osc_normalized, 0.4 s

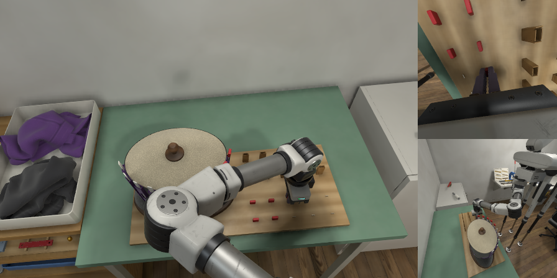R 659 -30 28, 0 0 -100, 100 0 0, 6. Base. Camera 258 189 868, 61 0 -79, -7 -100 -6

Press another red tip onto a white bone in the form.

[-0.020, 0.132, 0.420, 0.000, -0.001, -0.008, 0.99, 0.000, 0.000, 0.000]
